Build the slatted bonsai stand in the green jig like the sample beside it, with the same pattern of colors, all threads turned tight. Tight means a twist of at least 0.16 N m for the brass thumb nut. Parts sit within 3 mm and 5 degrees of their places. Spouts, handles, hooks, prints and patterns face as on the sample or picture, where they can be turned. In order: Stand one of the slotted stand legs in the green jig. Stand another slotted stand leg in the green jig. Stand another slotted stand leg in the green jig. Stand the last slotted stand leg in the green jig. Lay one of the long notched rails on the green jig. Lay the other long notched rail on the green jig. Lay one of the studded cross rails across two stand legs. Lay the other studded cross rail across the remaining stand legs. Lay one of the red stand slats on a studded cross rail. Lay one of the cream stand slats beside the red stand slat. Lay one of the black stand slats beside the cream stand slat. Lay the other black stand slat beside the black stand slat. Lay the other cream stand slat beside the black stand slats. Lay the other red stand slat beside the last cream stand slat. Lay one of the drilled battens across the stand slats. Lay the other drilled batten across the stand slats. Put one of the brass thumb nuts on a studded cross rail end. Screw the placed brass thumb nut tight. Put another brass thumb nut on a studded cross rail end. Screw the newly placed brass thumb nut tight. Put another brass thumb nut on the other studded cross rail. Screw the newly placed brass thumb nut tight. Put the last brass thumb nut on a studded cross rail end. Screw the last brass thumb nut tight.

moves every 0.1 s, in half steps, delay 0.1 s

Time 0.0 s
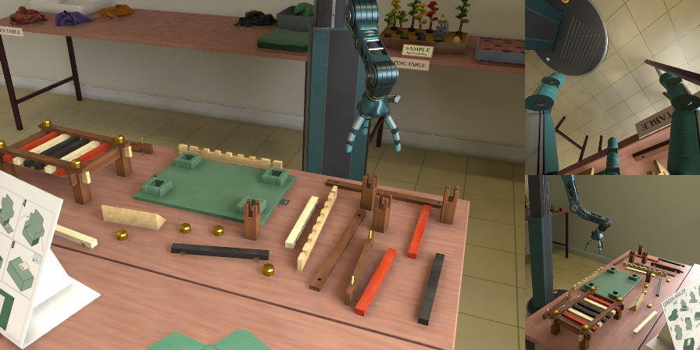C528 R577663621500600500504500400148t500416653i573542653m427542653e571578663

hold
R500490500491500499500t500506500i495497500m505497500
R503476501478502497500t500512500i490494500m510494500
R511454503468512494500t500511500i490494500m510494500
R528434501464522487500t500509500i491495500m509495500
R549432494473540482500t500506500i491495500m509495500
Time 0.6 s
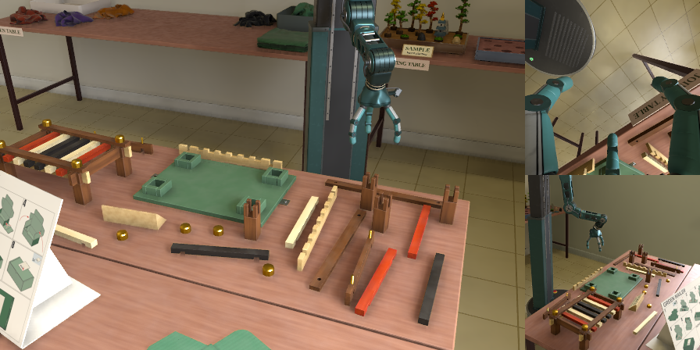C528 R579655620503598483497483402127t500428653i562536653m438536653e569580674

R571444485492558477500t500505500i491495500m509495500
R583460478511566477500t500505500i491495500m509495500
R585476476524566484500t500507500i491495500m509495500
R583490478534564493500t500508500i490494500m510494500
R580496482539564504500t500508500i490494500m510494500
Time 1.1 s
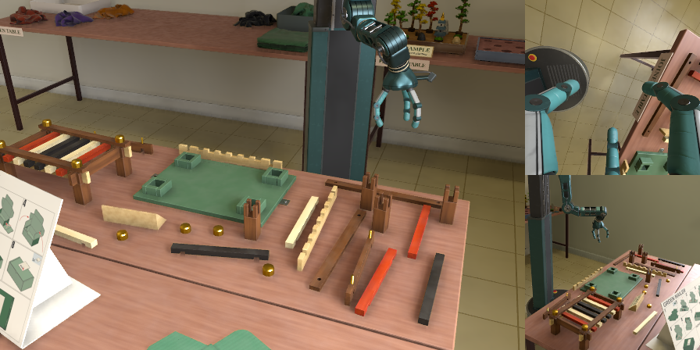C528 R599644616506598482444489418100t500438653i549528653m451528653e570580678

R582498481532566506500t500508500i490494500m510494500
R587498482516570503500t500508500i490494500m510494500
R589500483506574498500t500508500i489494500m511494500
R589500483501574497500t500509500i490494500m510494500
R581500483499568498500t500512500i495497500m505497500
